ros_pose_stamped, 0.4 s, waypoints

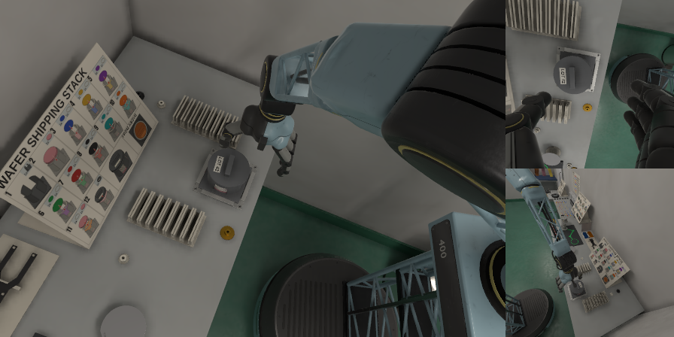R 524 -296 214, 0 -1 -100, -99 14 -1, 130, tips 0 -78 176, 30 76 179, 0 76 178, -30 75 179. Camera 640 159 1008, -13 -45 -88, -98 -9 19
pose: {position: {x: 0.5237, y: -0.2955, z: 0.2141}, orientation: {x: 0.657, y: -0.753, z: 0.004, w: 0.000}}
gripper: {position: 0.1301}
thumb: {thumb_x: 0.0000, thumb_y: -0.0778, thumb_z: 0.1759}
index: {index_x: 0.0303, index_y: 0.0756, index_z: 0.1785}
middle: {middle_x: 0.0000, middle_y: 0.0756, middle_z: 0.1784}
ring: {ring_x: -0.0303, ring_y: 0.0753, ring_z: 0.1786}

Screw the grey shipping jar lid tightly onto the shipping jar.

finished: true
